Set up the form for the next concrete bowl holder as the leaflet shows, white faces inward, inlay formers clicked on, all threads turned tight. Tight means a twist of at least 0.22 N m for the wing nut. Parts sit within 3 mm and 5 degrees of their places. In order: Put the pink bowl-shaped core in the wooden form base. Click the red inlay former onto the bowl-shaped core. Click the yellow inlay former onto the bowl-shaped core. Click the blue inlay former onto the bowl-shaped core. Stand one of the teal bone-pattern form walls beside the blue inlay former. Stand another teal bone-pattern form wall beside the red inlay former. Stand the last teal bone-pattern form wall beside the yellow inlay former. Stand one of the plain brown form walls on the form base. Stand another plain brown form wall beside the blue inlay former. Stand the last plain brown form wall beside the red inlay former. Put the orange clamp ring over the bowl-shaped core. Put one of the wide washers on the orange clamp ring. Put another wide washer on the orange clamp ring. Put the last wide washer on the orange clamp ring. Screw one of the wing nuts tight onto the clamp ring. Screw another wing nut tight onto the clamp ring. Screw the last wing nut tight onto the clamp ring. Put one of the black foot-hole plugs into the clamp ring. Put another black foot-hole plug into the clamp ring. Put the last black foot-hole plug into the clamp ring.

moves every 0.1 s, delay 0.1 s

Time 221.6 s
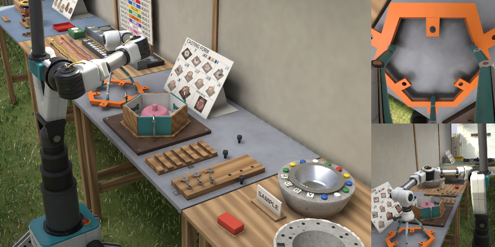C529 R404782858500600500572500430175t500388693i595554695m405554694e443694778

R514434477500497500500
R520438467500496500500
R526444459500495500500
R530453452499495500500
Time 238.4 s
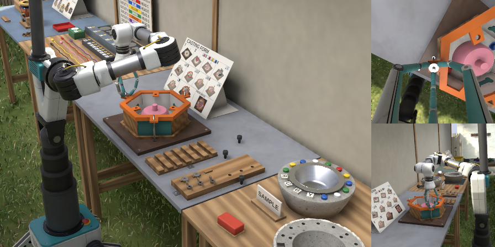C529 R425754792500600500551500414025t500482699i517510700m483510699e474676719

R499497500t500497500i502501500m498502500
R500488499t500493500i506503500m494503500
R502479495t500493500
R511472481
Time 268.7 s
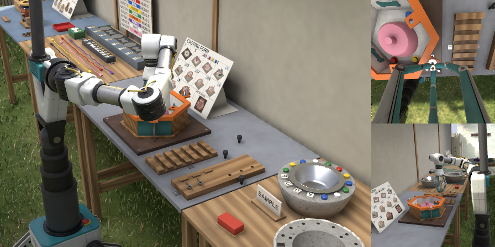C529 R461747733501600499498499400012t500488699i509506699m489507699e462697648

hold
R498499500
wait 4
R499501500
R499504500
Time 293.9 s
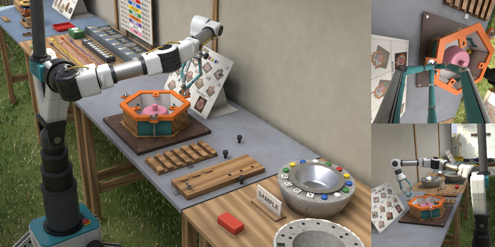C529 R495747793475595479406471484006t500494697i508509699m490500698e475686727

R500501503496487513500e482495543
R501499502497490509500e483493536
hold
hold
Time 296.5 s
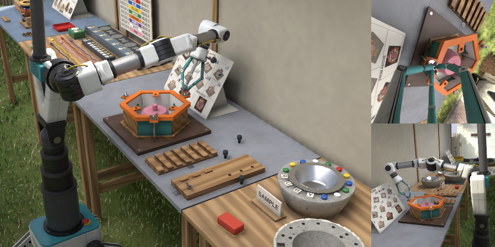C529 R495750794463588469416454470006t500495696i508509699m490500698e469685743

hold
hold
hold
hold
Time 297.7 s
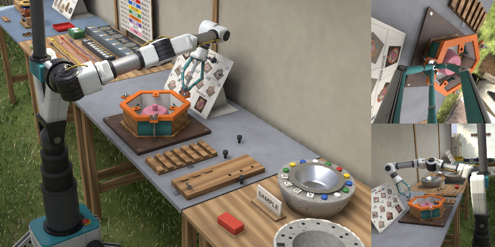C529 R496750794463588469417454470006t500494697i509509699m490500698e469685743

hold
R498499500500500500500t500507497i487489493m514497495
Ri487488493
Rt500508497m515497494
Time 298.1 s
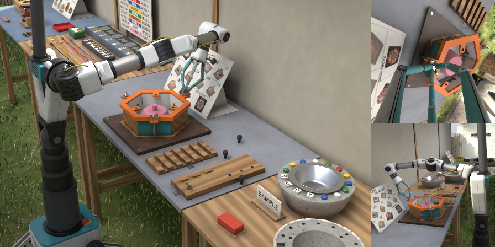C529 R496752794463588469417454470006t500494697i508509699m490500698e469686743

Ri486488493
Rt500503499i491491495m511499496
R498498500t500490501i504498498m498507500
Rt500478503i516505500m486514502
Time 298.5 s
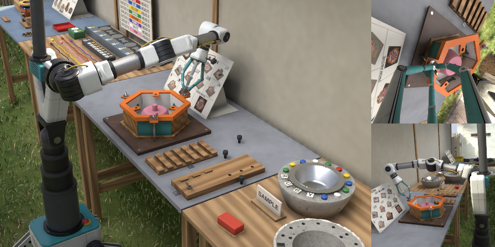C529 R496751794463587469417454470006t500494697i509509699m490500698e469686743

Rt500476502i518508501m482515502
Rt500485501
hold
Rm499501500
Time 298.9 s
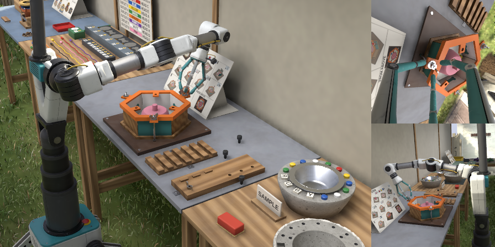C529 R496751794463587469417454470048t500469699i526515699m474515699e469686743

hold
R497498498503500496500
R495498497507500491500
R493497494511500487500e511468449
R491496494514500485500e510468443
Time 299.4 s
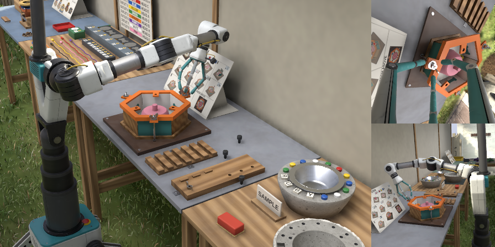C529 R496752794466590471415458469050t500469699i527516700m473516699e470683739

R491496494515500484500
R491497495515500483500
R491498495515500483500
R491498496515500483500
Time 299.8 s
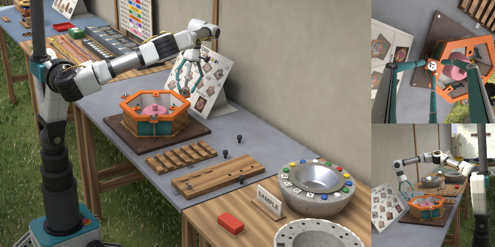C529 R495752792484598485409479463050t500469699i527516700m473516699e473672720

R492498497512500488500
R494498499507500493500
hold
hold
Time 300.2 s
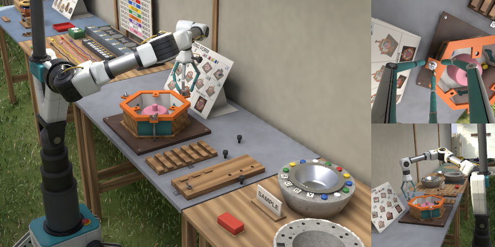C529 R494752792499600499408499462050t500469699i527516700m473516699e473668707

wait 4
R499499500
hold
R500499500
hold
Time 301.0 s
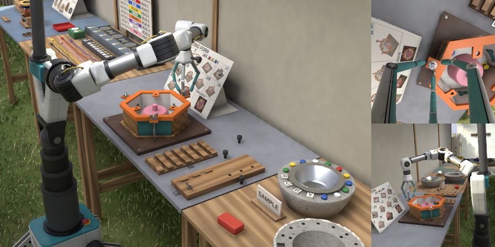C529 R494752792500600499408499462050t500469699i527516700m473516699e473668706

hold
hold
R499498500
R499497500
hold
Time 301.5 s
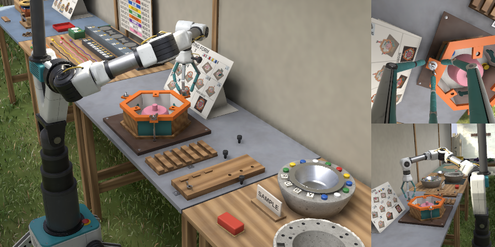C529 R494752792499600499408499462050t500469699i527516700m473516699e473668707

R498497500
R493497499
R489497496
R490497489500497500500
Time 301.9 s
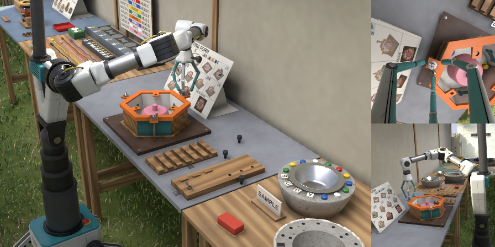C529 R493751792500600499408499462050t500469699i527516700m473516699e473668706

R494498482500493500500
R494498477500490500500
R490499476500488500500
R484499480500488500500
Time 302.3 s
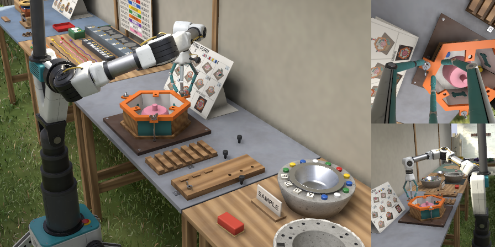C529 R491751787500600500411500455051t500467699i527516700m473516699e472667701

R480499487500488500500t500503500
R478499497500488500500e499498494
R479499505500488500500t500504500
R483499512500488500500t500504500
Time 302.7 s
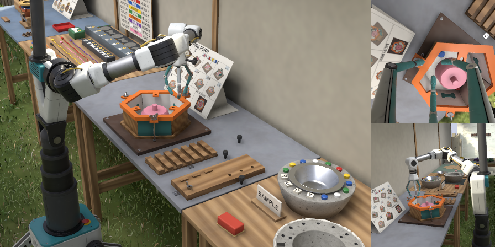C529 R486751783500600500418500443052t500467700i527516700m473516699e472667695

R489499518500488500500t500504499
R498499520500488500500
R506499521500488500500
R514498516500488500500
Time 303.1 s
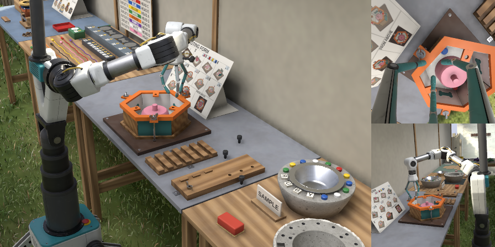C529 R483751787500600500426500433048t500472699i527516700m473516699e472667699

R520499511500488500500t500497501
R524499502500488500500t500495501
R525499494500488500500t500493502
R521499485500488500500t500494501
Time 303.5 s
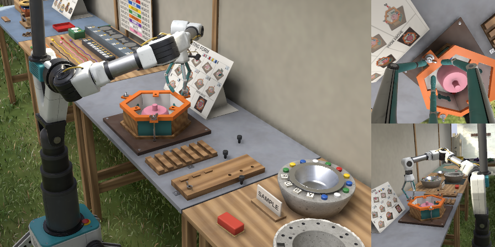C529 R490751791499600500436499423048t500472699i527516700m473516699e473669704

R516499479500488499500t500495501
R508499476500488499500
R499499475500488499500
R491499478500489500500t500502499e498500477
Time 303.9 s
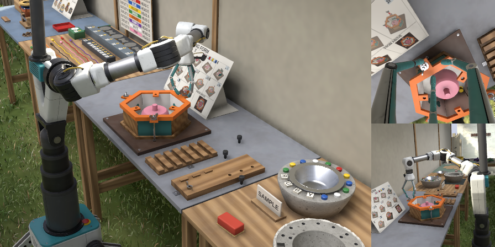C529 R495751784500600500448500415053t500464700i527516700m473516699e474671699

R485499483500489500500t500504499
R481499491500488500500t500505499
R479498500500488500500t500506499
R481499509500488500500t500506499
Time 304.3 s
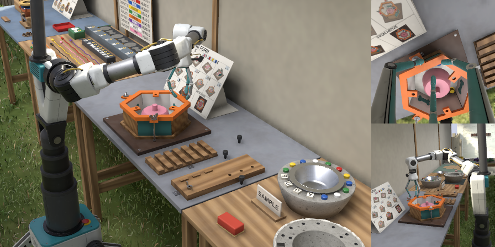C529 R491751779500600500459500409053t500465700i527516700m473516699e473670692

R485499516499488500500t500505499
R492499521500488500500
R500499523500488500500
R509499521500488500500t500498501
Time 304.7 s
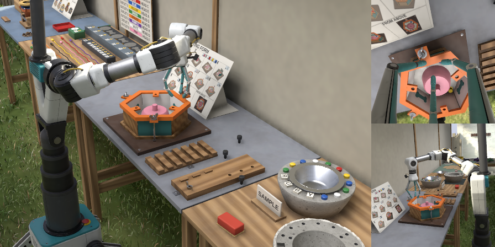C529 R487751785500600500473500404047t500474698i527516700m473516699e473670697

R516499517500488500500t500496501
R522499510500488500500t500493502
R525499503500488500500t500492501
R525499494500488500500t500493501
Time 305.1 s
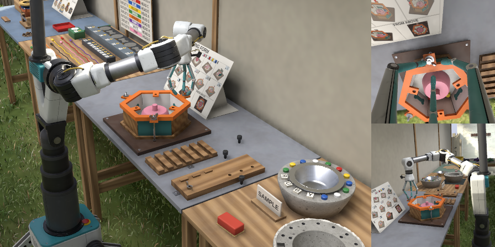C529 R492751789499600499485499401048t500471699i527516700m473516699e474672702

R522499486500488500500
R515499480501488499500
R507499477501489499500
R498499477500489499500t500503500e499500479
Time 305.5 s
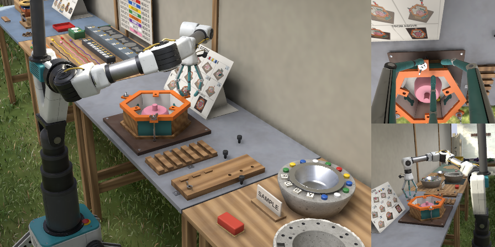C529 R499751785499600500499500400054t500463700i527516700m473516699e475674700

R490499481500488500500t500505499
R484499488499488500500t500506499
R480499495500488500500t500507499
R479498504500488500500
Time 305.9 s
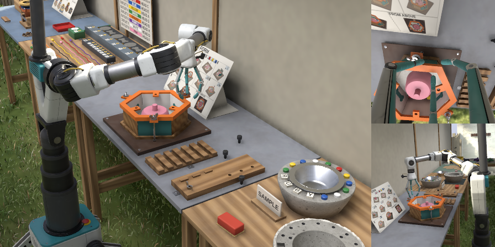C529 R497751779500600500512500401052t500467700i527516700m473516699e474674693

R481498512500488500500t500503500
R487499519500488500500
R494499523500488500500t500499500
R503499524500488500500t500497500
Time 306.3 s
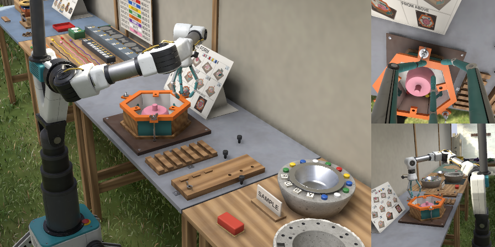C529 R492751782500600500525500403047t500474699i527516700m473516699e474673694

R511499523500488500500t500495501
R518499518500488500500t500493501
R523499512500488500500t500493501
R526499502500488500500t500494501
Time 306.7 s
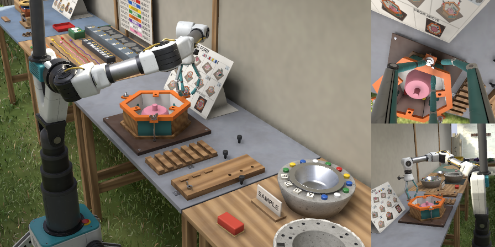C529 R496751789499600499540500409051t500468700i527516700m473516699e475675703

R525499494500488499500t500497500
R519499486500489499500
R513499481500489499500t500503500
R504499479500489500500e500502481
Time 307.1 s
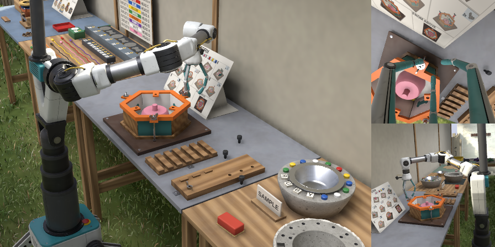C529 R503751787500600499551500414055t500462700i527516700m473516699e476676703

R496499480500488500500t500507499e499500479
R488499484500488500500t500507499e499500482
R481498491500488500500t500506499e499500486
R478498499500488500500e500501495
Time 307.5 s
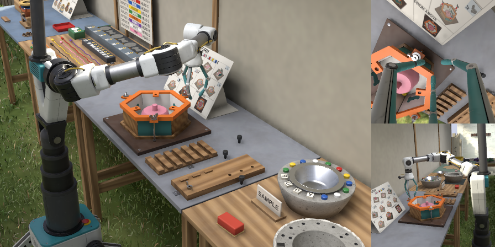C529 R503751781500600500562500421050t500469699i527516700m473516699e475676697

R478499508500488500500e500500501
R482499516500488500500
R487499522500488500500t500497500
R495499526500488500500t500496501
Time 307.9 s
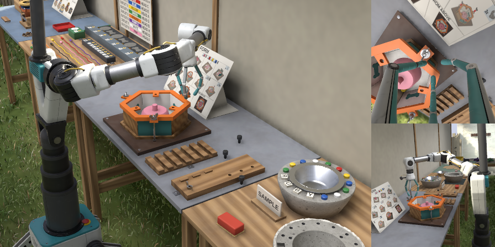C529 R497751783500600500572500430047t500474699i527516700m473516699e475676696

R503499527500488500500t500494501
R512499524500488500500t500493501
R518499519500488500500t500493501
R523499511500488500500
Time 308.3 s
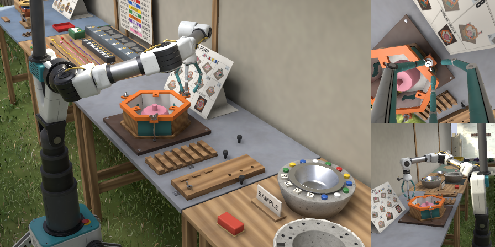C529 R498751791499600499581500441051t500468699i527516700m473516699e476676704

R524499502500488500500
R521499493501489499500t500502500
R515499489501489499500t500504499
R497499497t500506499
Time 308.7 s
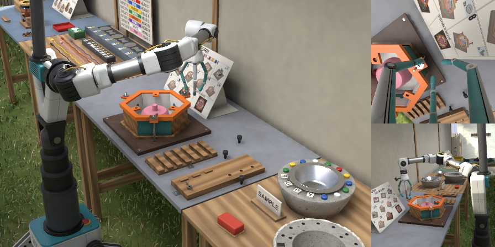C529 R505751792499600500588500453054t500463700i527516700m473516699e476678708

R478500507t500507499
R460500511t500506499e498493502
R452499508e498492499
R462499503t500499500
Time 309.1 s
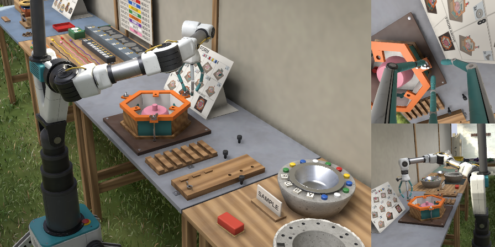C529 R499752793500600500590500457049t500470699i527516700m473516699e476678707

hold
hold
hold
hold
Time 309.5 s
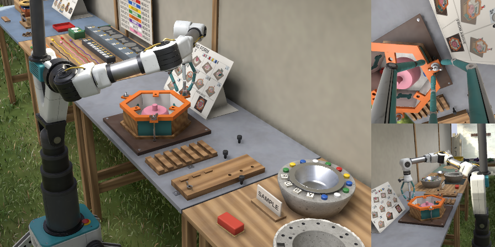C529 R492752793500600500590500457050t500469699i527516700m473516699e475676706

hold
R498498500
hold
R497498500
hold
R498498501
hold
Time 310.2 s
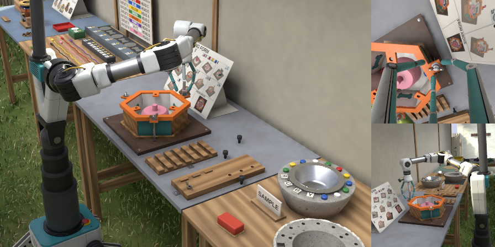C529 R492752793500600500590500457050t500469699i527516700m473516699e475676706

hold
hold
R498500500500501500500t500502500i498499500m502498500
R498500500500504500500t500508500i496497500m504497500
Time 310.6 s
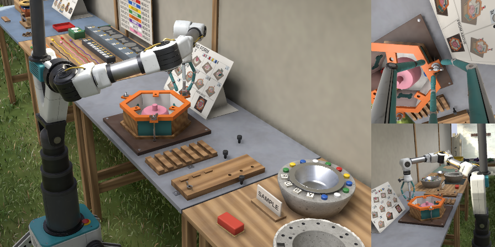C529 R492752793500600500590500457050t500469699i527516700m473516699e475676706

R499500501500510500500t500504500i496497500m504497500
R499499502500517500500t500504500i496498500m504498500
R500499502500527500500t500503500i495498500m504498500
R501499503500536500500t500501500i498499500m501499500
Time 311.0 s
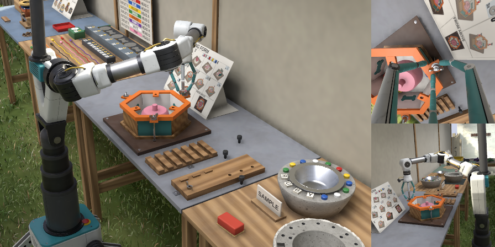C529 R492752794500600500584500446038t500475699i522513699m478513699e475676706

R502499503499542500500t500508498i490494497m510494497
R502499503499545500500t500501500i499499500m502499500
R502499502499546499500t500504499i494496498m506497498e498495503
R502499502500546499500t500497502i504502502m497501502
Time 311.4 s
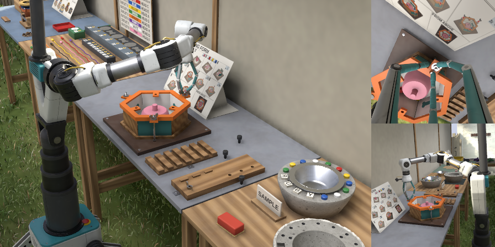C529 R493752795499600500551500414026t500480698i516509698m483510699e475675707

R502498501500546499500t500498501i503503501
R503498501500546500500t500498501i504505502
R503499500500546500500i503505501m499499500e498494502
R503499499500546500500i502505501m499499500
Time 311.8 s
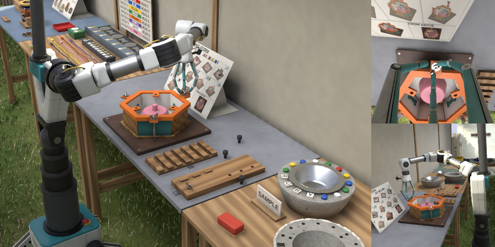C529 R494752795500600500501500400031t500478700i519508699m481512700e474673708

R503499499500546499500i502505501
R502499498500546499500i501506501m500498500
R502499498500546500500
R502499497500546500500i501506501m501497499
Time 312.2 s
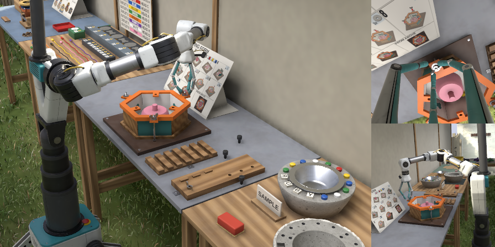C529 R496752795500600500451500413032t500478700i520509700m480513700e474671709

R502499497500547500500
R501499497500547500500m501496499
R500498496500547500500i500507501e497492498
R500499496500546500500m502494499e497492499
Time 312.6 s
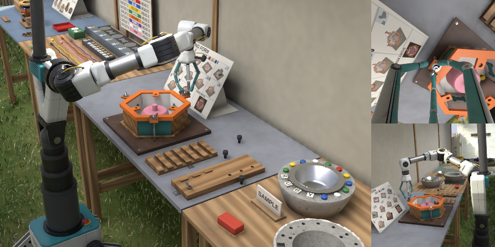C529 R497752794500600500414500449033t500478700i520509700m480514700e473670708

R499499496499546500500i500509501m502493499
R498499497499545500500
R498499497500537500500i500511501m503490498
R498498498500528499500i499513501m503489498
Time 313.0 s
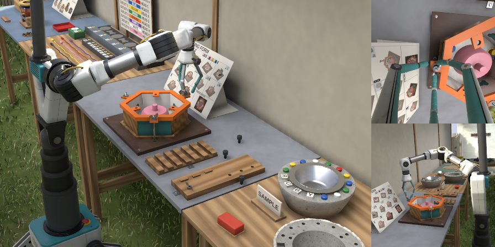C529 R497752792499600500400499497033t500478700i520506699m480517700e472667708

R498499500500499500500m503487498
Ri499516501m503485498
Ri499517500m504484497
Ri499517500m504485497
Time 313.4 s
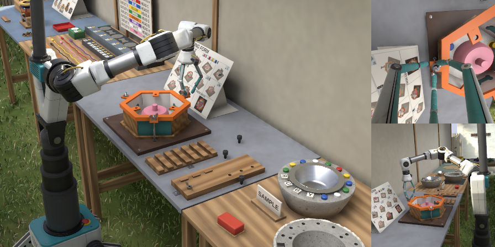C529 R497752792499600500400499501033t500478700i520507699m479515700e472667707

Ri498517501m505484497
Rt500498500i500518501m503485497
R498498501500496500500t500497500i502520501m501485497
R498497501500490500500t500497500i502521501
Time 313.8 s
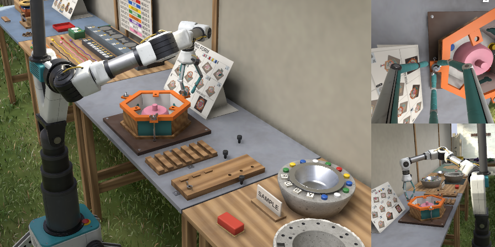C529 R497752792499600500400499500034t500477700i520508699m479515700e472667707

R498490500500489500500i502522501
R498481498i503521501m501485497
R498474485500497499500i503520501
R500473466500499499500i501500500
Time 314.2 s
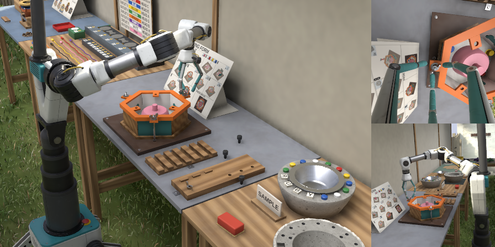C529 R496749792499600500401499489044t500475700i522528700m477506699e472667707

R500483447500498500500i500486500m501504501e495493449
R499493436500497500500i499485499m499511502e495501439
R498501432500496500500i499490499m498512502e494508435
R498507431500494500500e493516434
